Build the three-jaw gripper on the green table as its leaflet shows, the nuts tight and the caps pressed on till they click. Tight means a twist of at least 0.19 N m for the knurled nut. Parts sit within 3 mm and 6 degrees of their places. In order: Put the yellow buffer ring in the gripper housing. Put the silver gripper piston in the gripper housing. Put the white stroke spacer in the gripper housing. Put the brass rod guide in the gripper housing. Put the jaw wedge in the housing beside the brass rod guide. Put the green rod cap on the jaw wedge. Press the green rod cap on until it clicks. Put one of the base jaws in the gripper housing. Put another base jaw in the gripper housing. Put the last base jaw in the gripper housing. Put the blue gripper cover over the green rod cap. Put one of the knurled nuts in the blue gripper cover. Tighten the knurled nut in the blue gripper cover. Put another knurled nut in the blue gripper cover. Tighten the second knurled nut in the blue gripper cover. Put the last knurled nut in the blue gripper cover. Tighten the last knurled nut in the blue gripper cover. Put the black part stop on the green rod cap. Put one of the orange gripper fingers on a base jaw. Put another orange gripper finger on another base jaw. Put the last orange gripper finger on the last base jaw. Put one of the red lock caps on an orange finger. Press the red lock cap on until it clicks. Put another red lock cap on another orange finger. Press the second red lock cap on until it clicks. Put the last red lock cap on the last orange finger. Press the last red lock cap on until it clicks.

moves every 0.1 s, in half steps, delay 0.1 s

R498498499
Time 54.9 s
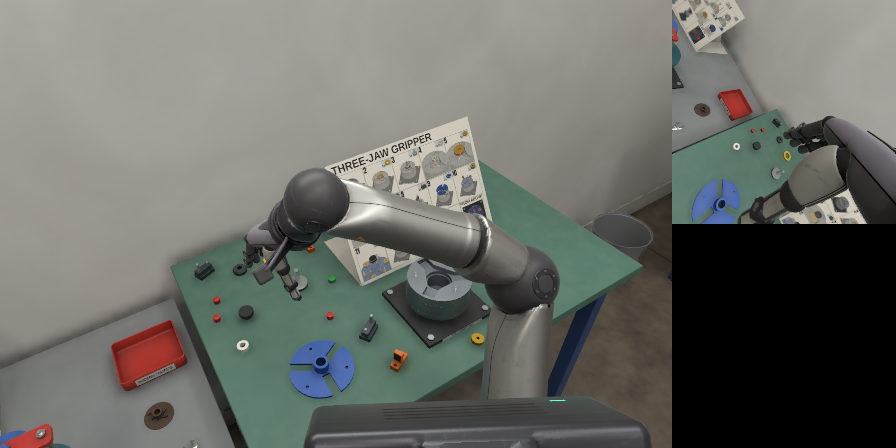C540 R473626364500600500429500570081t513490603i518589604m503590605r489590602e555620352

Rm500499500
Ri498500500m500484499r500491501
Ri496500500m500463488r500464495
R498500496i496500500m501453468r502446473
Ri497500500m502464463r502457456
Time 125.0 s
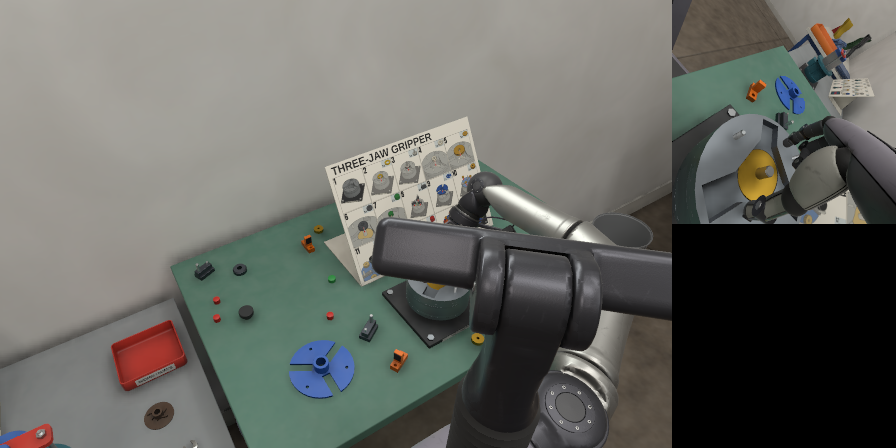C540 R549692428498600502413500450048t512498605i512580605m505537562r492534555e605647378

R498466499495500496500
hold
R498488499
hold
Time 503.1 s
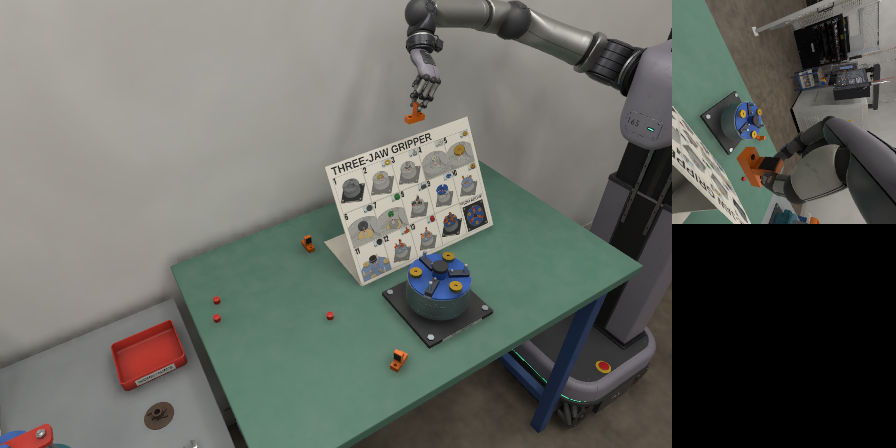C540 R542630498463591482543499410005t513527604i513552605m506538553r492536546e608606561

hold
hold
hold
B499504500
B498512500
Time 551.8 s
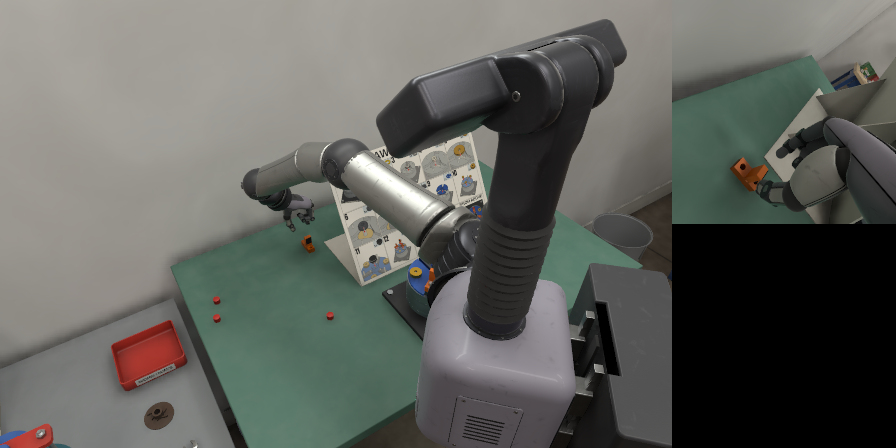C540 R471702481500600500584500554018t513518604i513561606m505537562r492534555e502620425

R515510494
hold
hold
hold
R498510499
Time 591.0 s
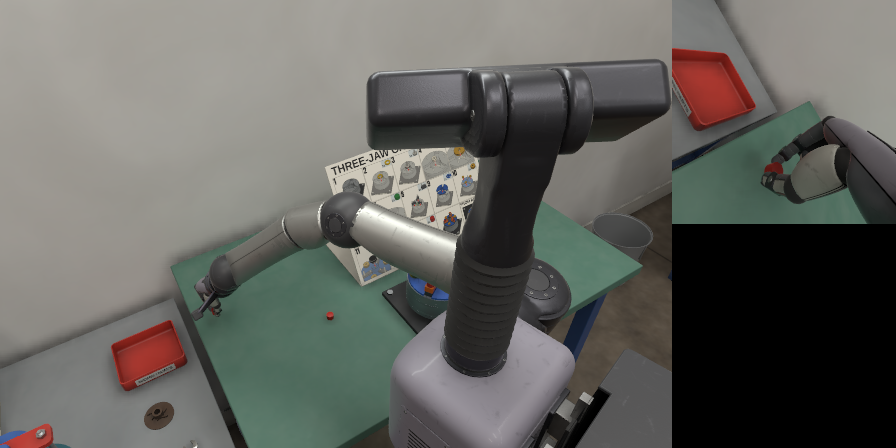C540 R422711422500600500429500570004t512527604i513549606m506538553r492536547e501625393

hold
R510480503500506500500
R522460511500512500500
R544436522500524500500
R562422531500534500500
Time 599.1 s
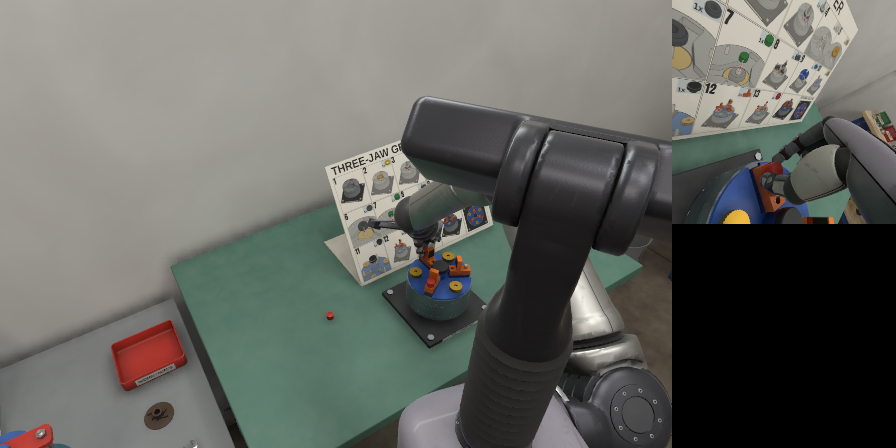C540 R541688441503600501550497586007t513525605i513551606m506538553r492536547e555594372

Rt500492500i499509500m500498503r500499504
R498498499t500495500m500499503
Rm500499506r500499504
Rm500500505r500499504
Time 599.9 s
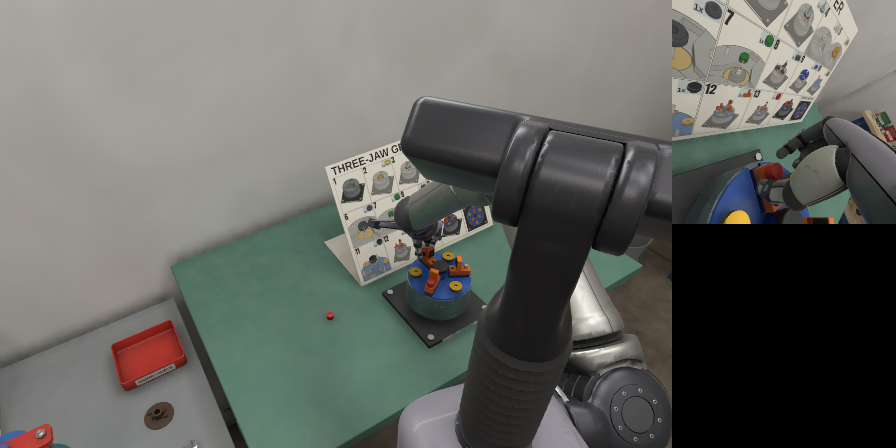C540 R541688441503600501550497586018t512518604i512561606m506536561r492534555e555594372

R500476497
R507470504500500503500
R515472510
R520484517499500504500
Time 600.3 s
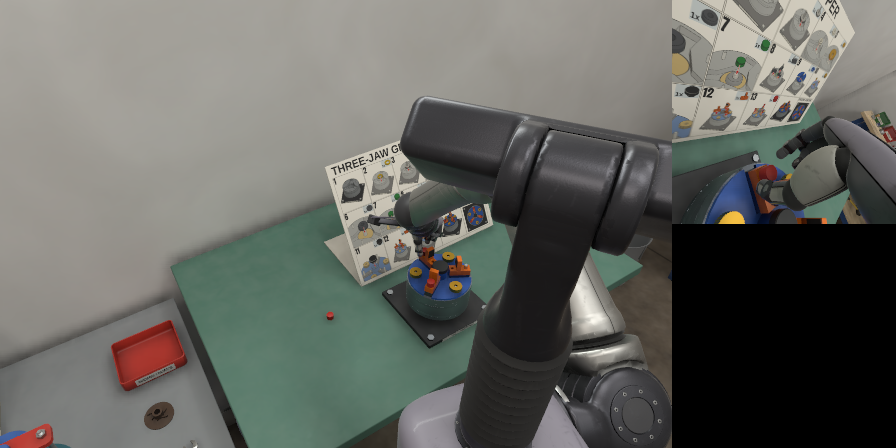C540 R542685442503600501550498586018t512518604i512561606m506536562r492534555e557592371

R521494518496500505500
R515504513e527510512
R506508505
R500510500
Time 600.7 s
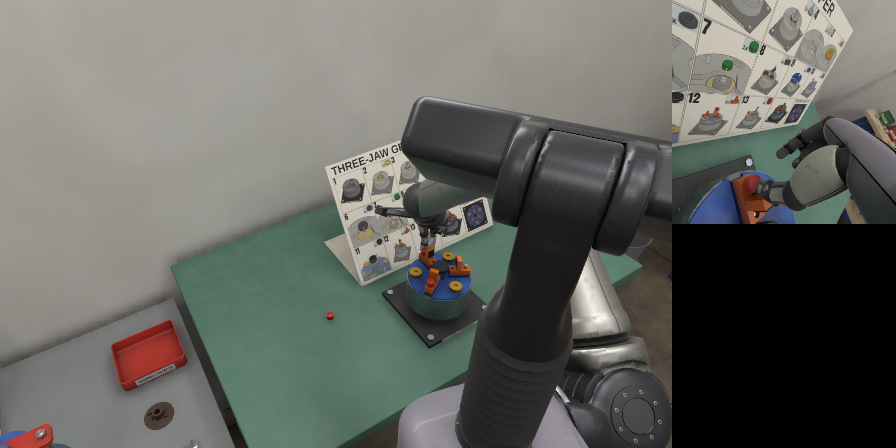C540 R545684445500600500550500586018t513518604i512561606m506536562r492534555e561593372

R500510497
R500512497
R500514497
R498518499t500501500
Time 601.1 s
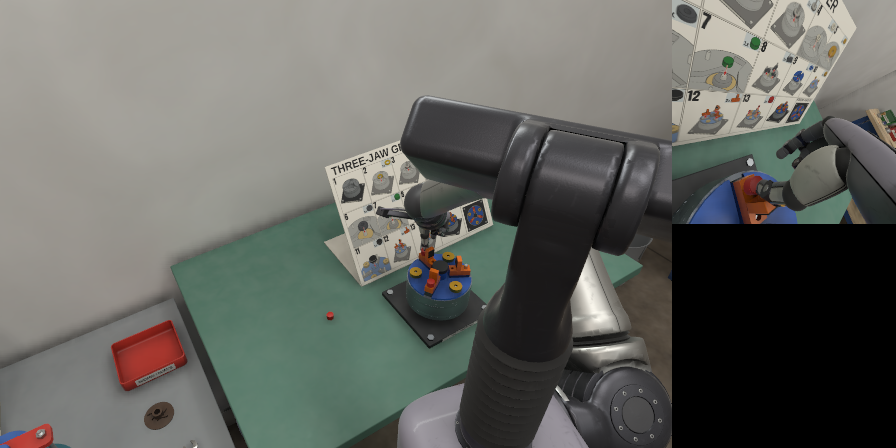C540 R545685445500600500550500586018t513518604i512561606m506536562r492534555e561594373

R498520499500500500500
R500520500
hold
hold
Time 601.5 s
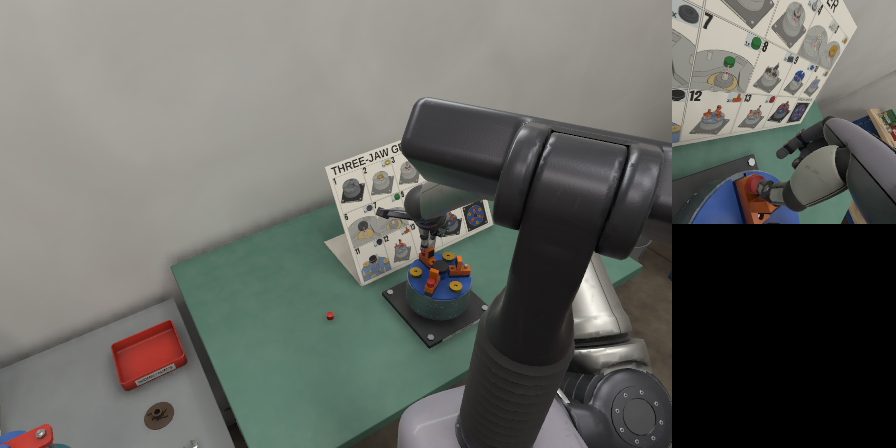C540 R545686445499600500550500586018t512518604i512561606m506536562r492534555e561594373

R501508498
R501498498
R500492500
R500488500
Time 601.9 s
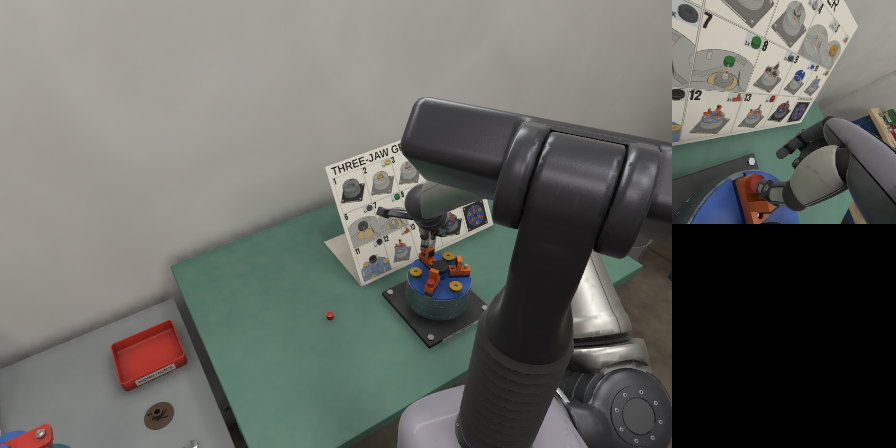C540 R545685445499600499550501586017t513519604i512561606m506536562r492534555e561593373

R499488504
R499490507
R499496507
R500504503
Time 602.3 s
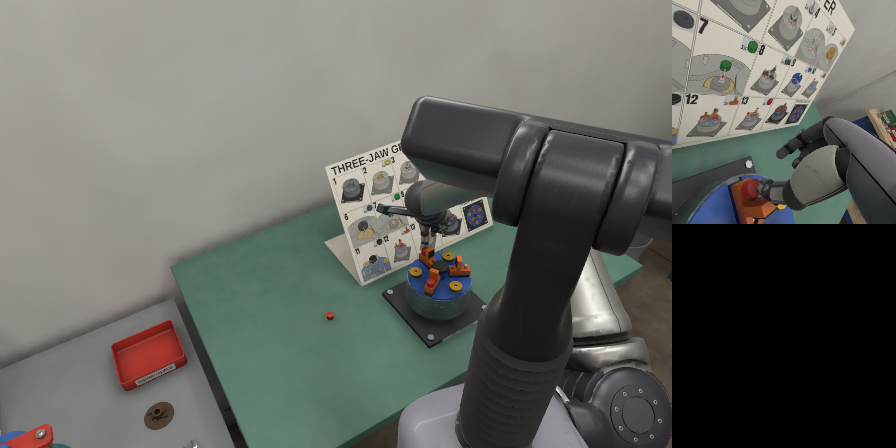C540 R545684446500600500550500586017t513519604i512561606m506536562r492534555e561593373

R500508500
R498510499
R498512499
R498514499
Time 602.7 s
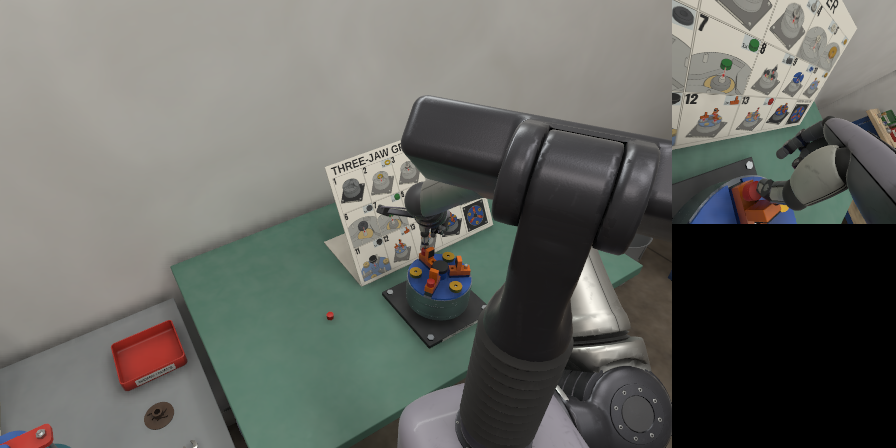C540 R545685446500600500550500586017t512519604i512561606m506536562r492534555e561594373

R500518497t500499500
R500520497
hold
R500518500
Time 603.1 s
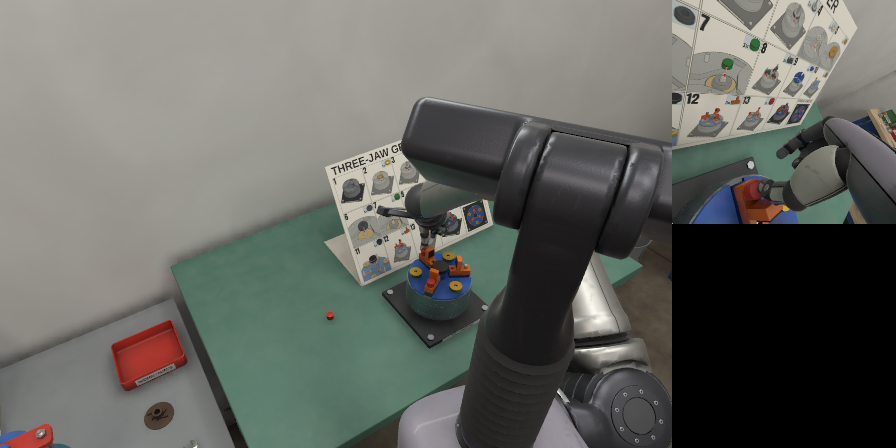C540 R545686446499600500550500586016t512520604i512561606m506536562r492534555e561595374

hold
R500518500t500498501
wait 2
R501508498t501497501
R501496498
R500478500e509488492
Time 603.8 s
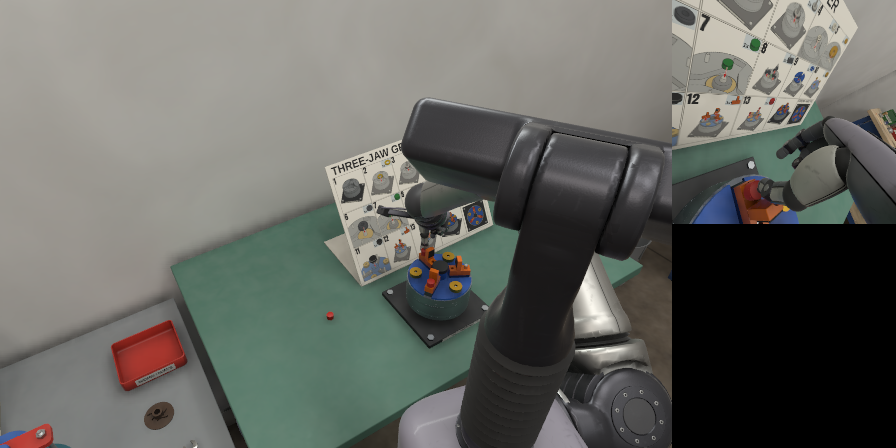C540 R545686446499600500550501586016t513519604i512561606m506536562r492534555e561594373

R498462499t500497501e513482490
R497452497t500500501
R498454496t499501500
R498470496
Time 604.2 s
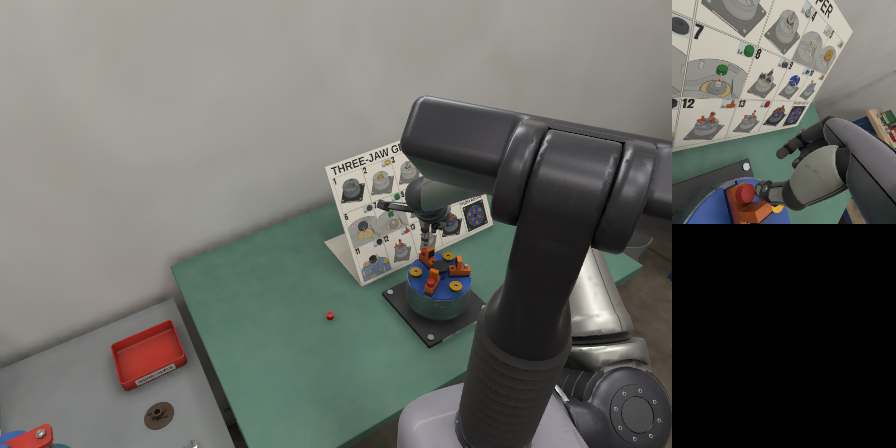C540 R545681446500600500550500586019t513517605i512561606m506536562r492534555e563591372

R498484499
Rt500501499
hold
hold
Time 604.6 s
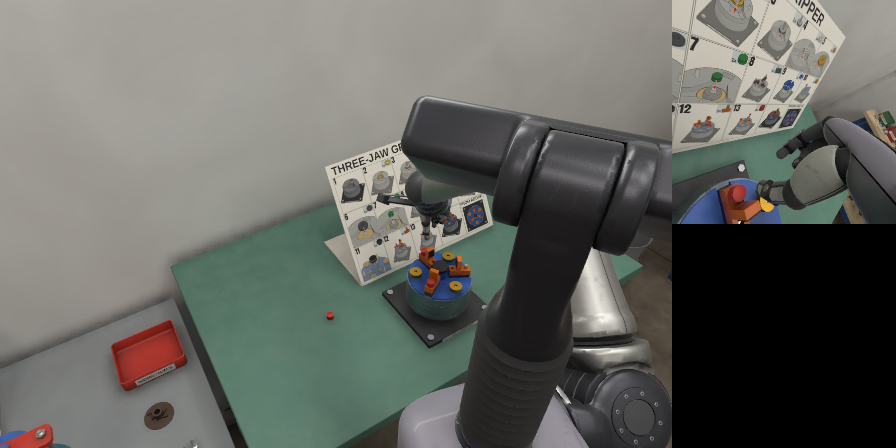C540 R545678446500600500550500586017t512519604i512561606m506536562r492534555e564591371

hold
R481492495501494498500
R459488489501488498500i500499499
R425498481501476498500
R398514472500468500500i500499500e461504496
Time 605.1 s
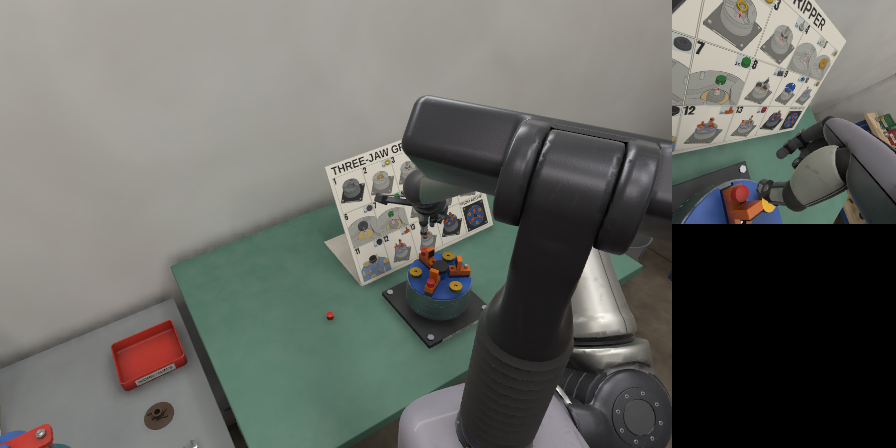C540 R542677446500600500547500588017t512519604i512560605m506536562r492534555e561590370

R385534466500462500500e453514500
R383548462500460500500e446522502
R390560457500460500500e439526501
R396570452502462501500e436530498
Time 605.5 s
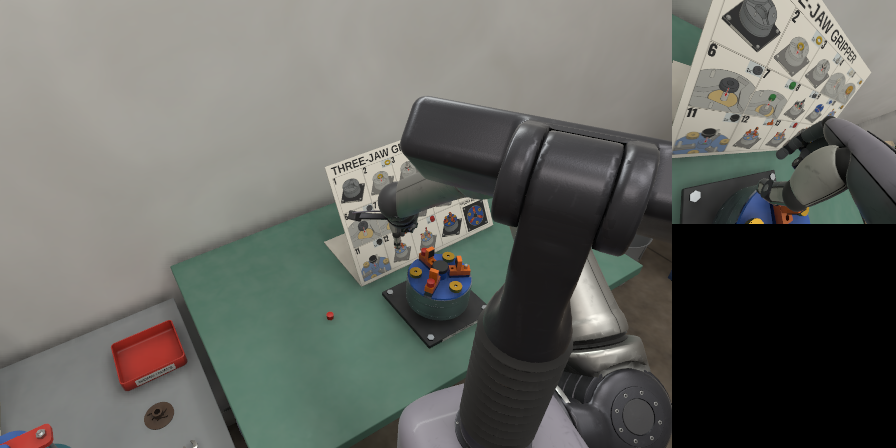C540 R523683440501600500527500596017t513519604i512560606m506536562r492534555e552593370

R404578446502466501500
R407580443499470502500
R405578442499476502500e438548500
R401572443500482500500e457558511
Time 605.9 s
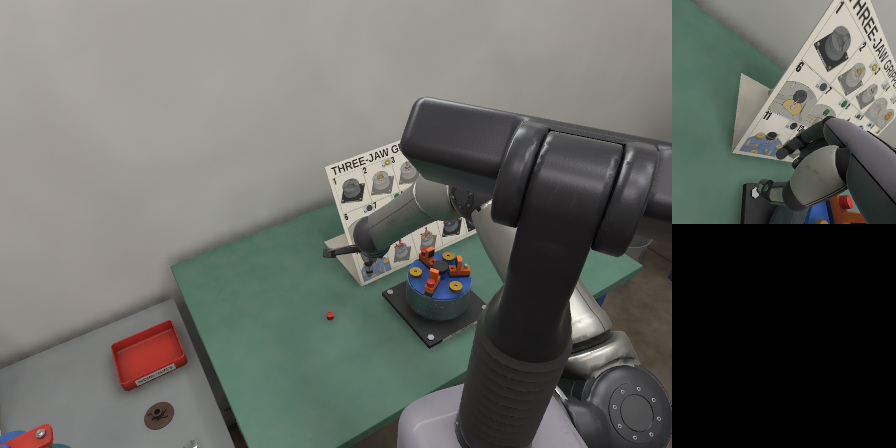C540 R507695432500600500508500600017t512519604i512560606m506536562r492534555e541599370

R405562449500488500500e469562516
R411552457502490501500e476562516
R430542468e483556514
R451534477e487544510
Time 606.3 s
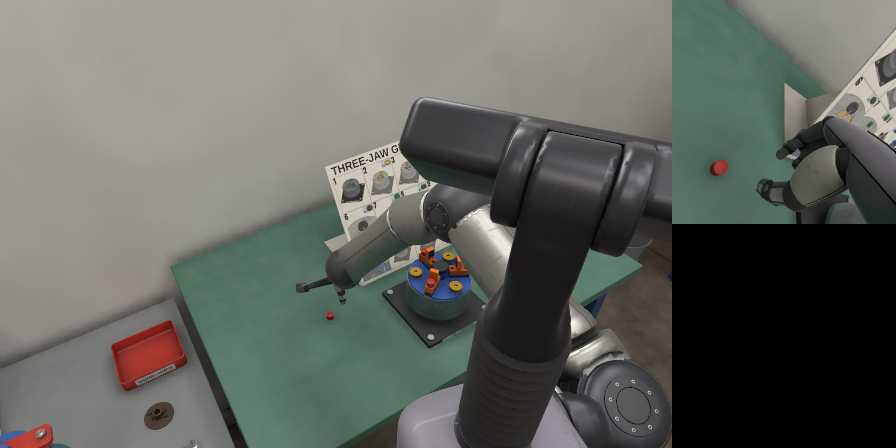C540 R492706424500600500501500600017t512519604i512560606m506536562r492534555e537609372

R473522488
hold
R497502497500500500500
R500500497
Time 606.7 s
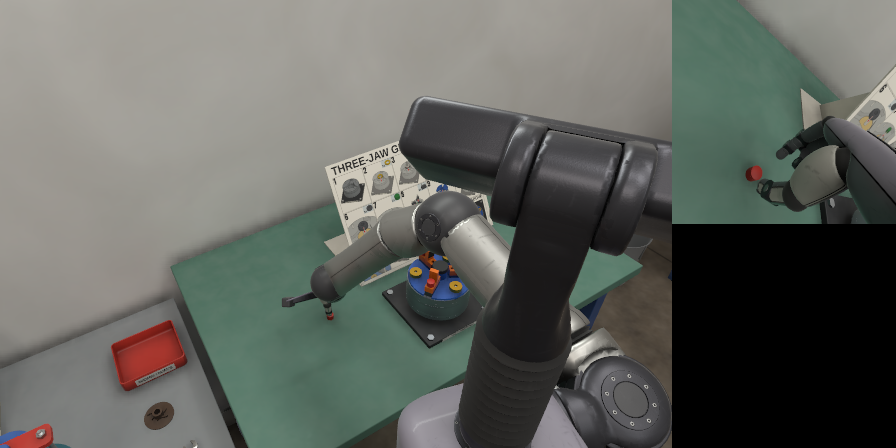C540 R487710422500600501500499600017t512519604i512560606m506536562r492534555e535613373

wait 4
R501500498
hold
hold
R500510497
R500522497e504522508
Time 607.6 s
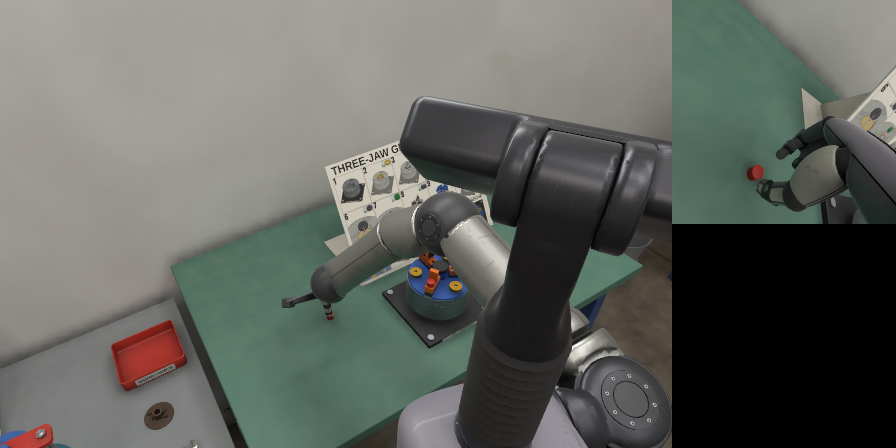C540 R488710422500600500500500600017t512519604i512560606m506536562r492534555e535613373

R497530497e505532512
R498530499e510532513
R498526499
R501522498
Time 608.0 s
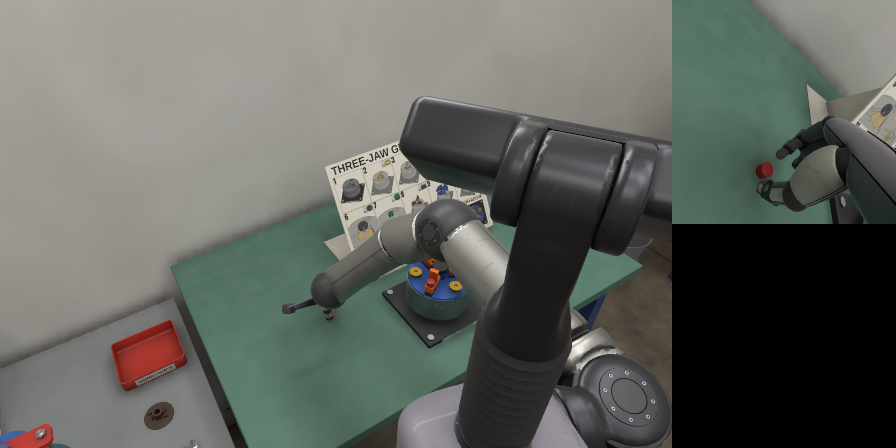C540 R487715421500600500500500600017t512519604i512560606m506536562r492534555e536618375

R500516500
R500512497
R498506499
hold
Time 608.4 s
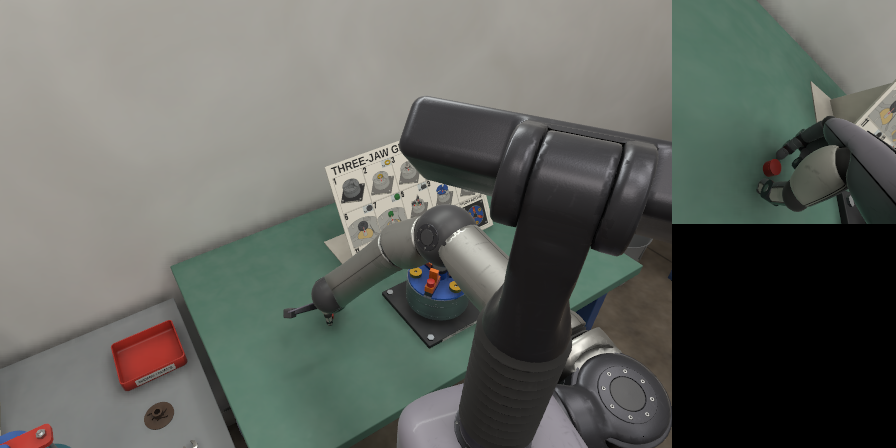C540 R487718421500600500500500600017t512519604i512560606m506536562r492534555e536620375

hold
Rt500503501i500495500
Ri500494500
Rt500504500i500494500
Rt500506500i501494500
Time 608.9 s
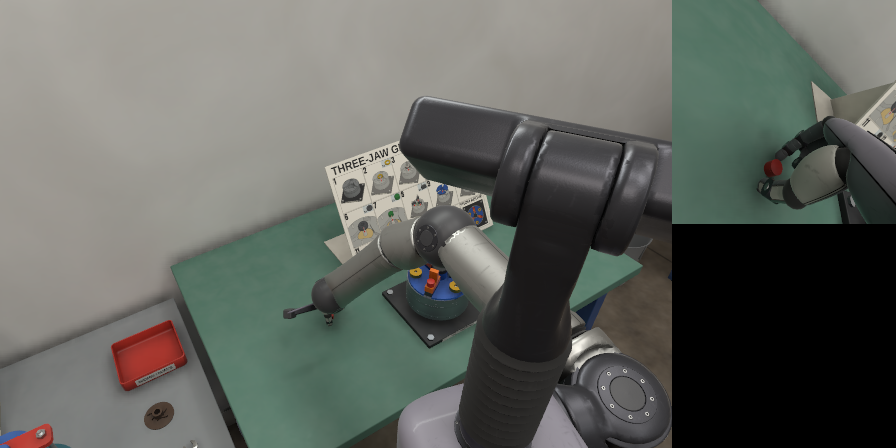C540 R487718422500600500500500600012t513521605i512555606m506536562r492534555e536620375

Rt500506500i501494500
Ri501494500
Rt500501500
Rt501506498i501494498
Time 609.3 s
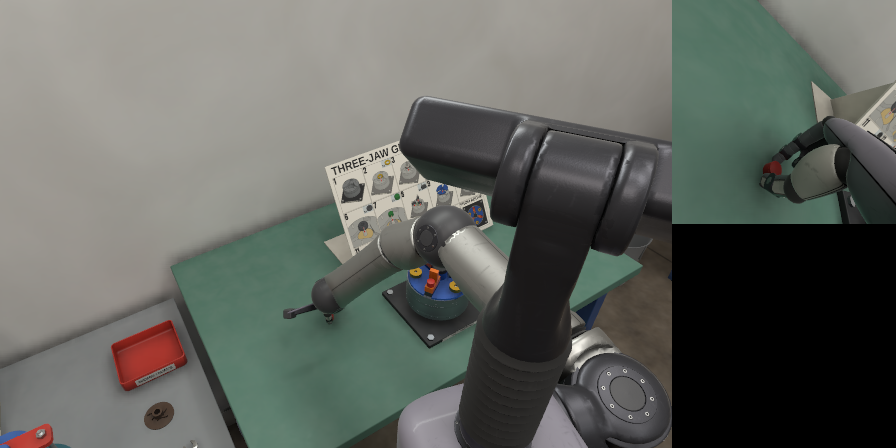C540 R487718422500600500500500600006t513525605i513550606m506536562r492534555e536620375

Rt501511497i502490496m500500498r500500498
Rt501515495i502487494m500500497
Ri502488495r500500497
R500494497t501510497i501491497m500500497
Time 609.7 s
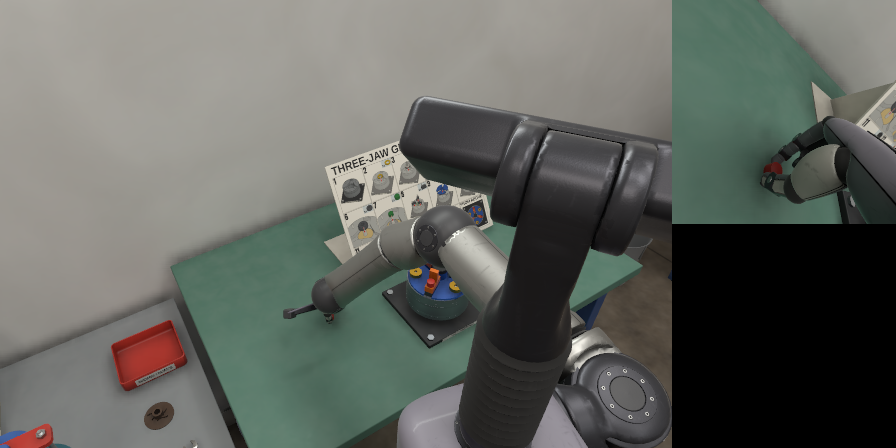C540 R487718422500600500500500600003t512527604i514548605m506536560r492534554e536620375

R500488497t501506499i500494499r500500498
R501476498m500500497r500500498
R501468498i501493498r500500498
R501466498m500501498r500501498
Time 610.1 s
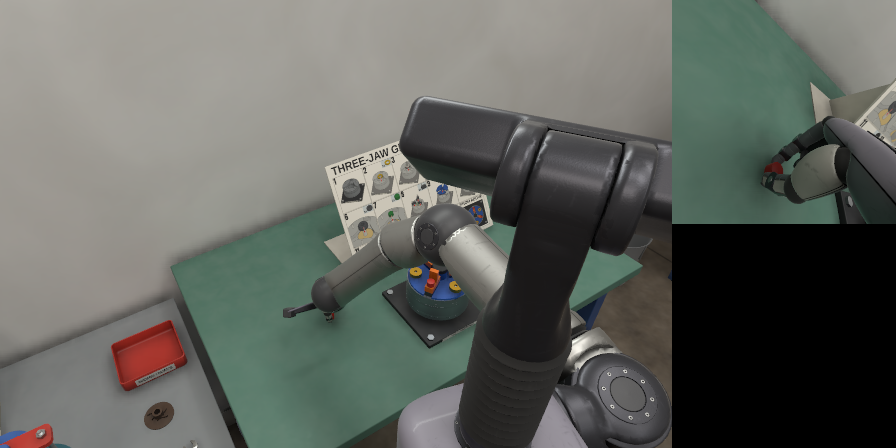C540 R487716422500600501500499600004t512526605i513549606m506536557r492534551e536618375

R500468497
R500478497
hold
hold
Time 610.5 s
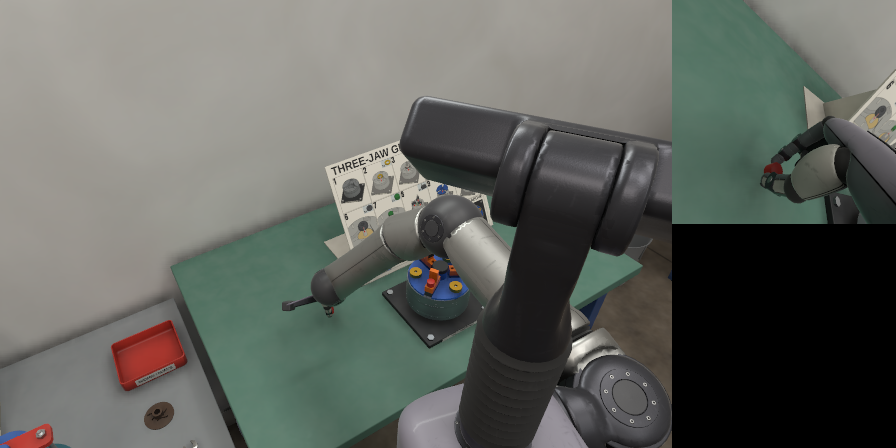C540 R487711421500600501500499600005t512526605i514549606m506537555r492535549e537615374

hold
hold
R507480501497500500500
R520458501t502508498i500494498
R544432503
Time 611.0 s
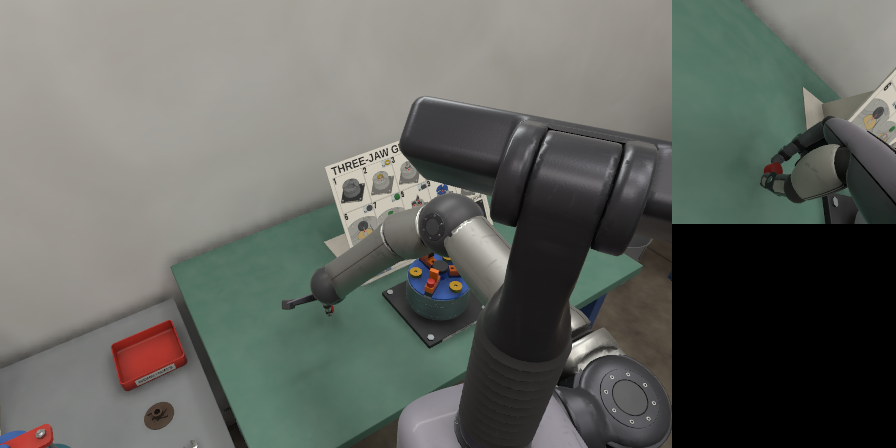C540 R488710422500600500500500600005t512526605i514549606m506537555r492535549e538613374

R569418505e565422497
R590412505500502500500e580416494
R602414502500504500500i501493498e588418488
R608418499500508500500t501509497i501492497r500500499e589422481
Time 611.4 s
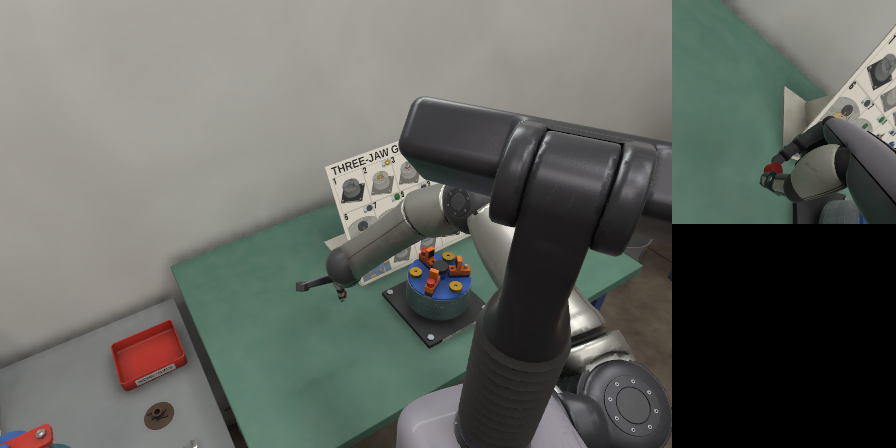C540 R499697423500600500500500600005t513526605i513549606m506537555r492535549e550599374

R609422495500510500500t501511497i501491497m500500499r500501499e590426474
R611426492498514499500t501511496i502489496m500500498r500501498e589432468
R614430491498516499500t501512496i502488496e591440464
R620438494498518499500t501513496i502487495e590450461
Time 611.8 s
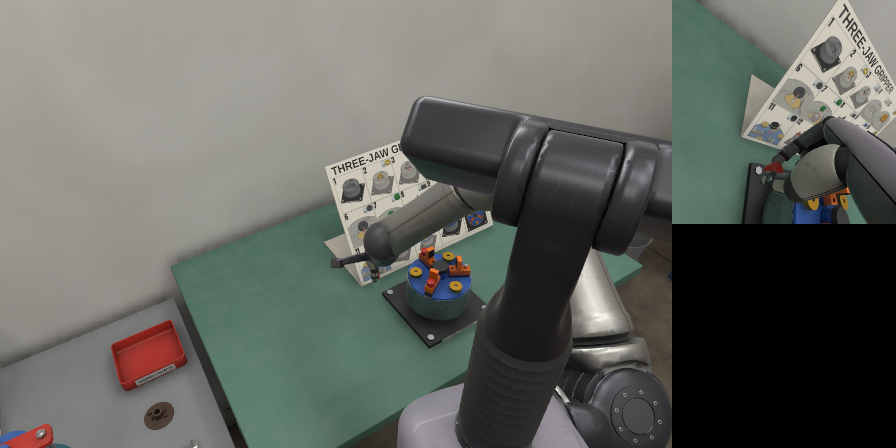C540 R518684423499600500506500600004t513527604i513549606m506537554r492536548e565587369

R622448498500518500500e590460461
R625460506500518500500e588474464
R626474515500518497500e584486471
R627490526500516497500
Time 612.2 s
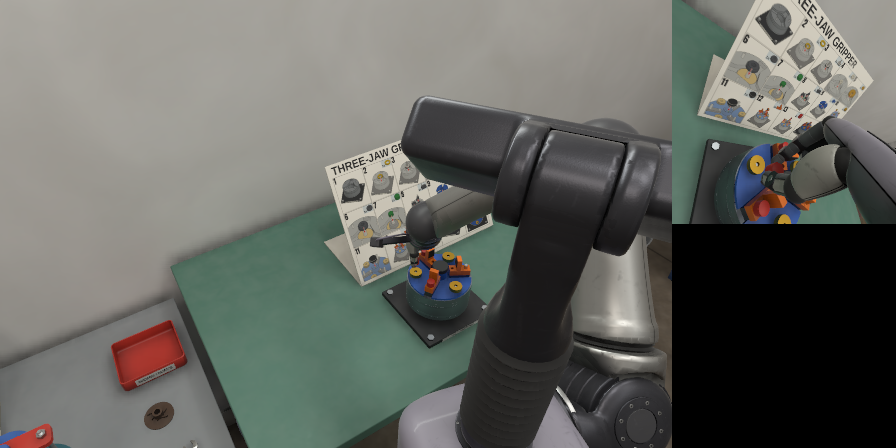C540 R538676423499600500516500599003t513527604i513548605m506537553r492536547e580582363

R622504532498516499500
R604526532500512500500
R579546524500510500500
R547554513
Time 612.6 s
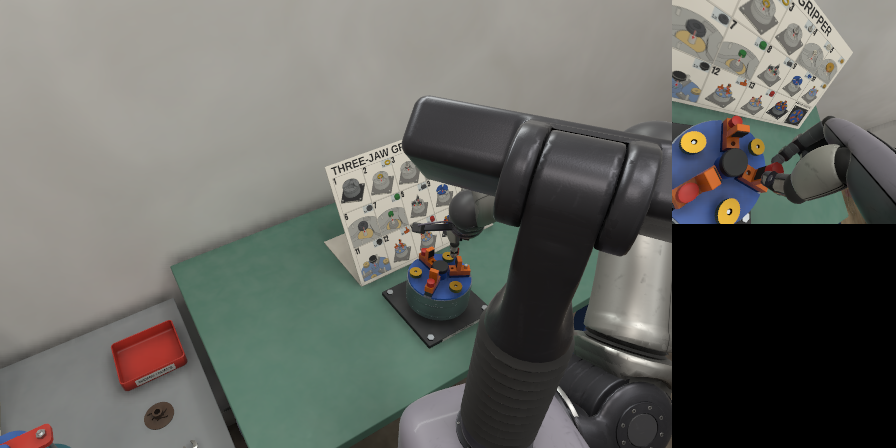C540 R558677428499600499524501597003t513527604i513548605m506537553r492536547e590584362

R520550507t501509497i501491497
R504532501t501506498i501495498
R498516499501500498500m500500501r500500501
hold
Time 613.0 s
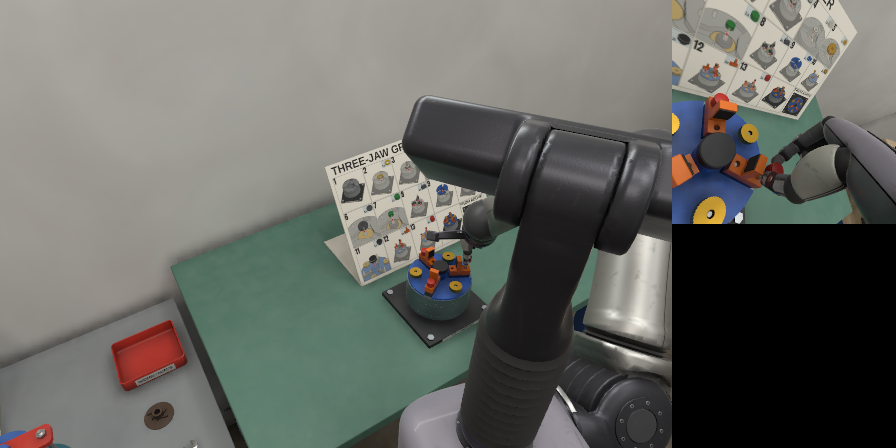C540 R562685430500600499526501597004t513527604i513549605m506537553r492536547e590588366

Rt501506499m500500502r500499501
hold
hold
hold
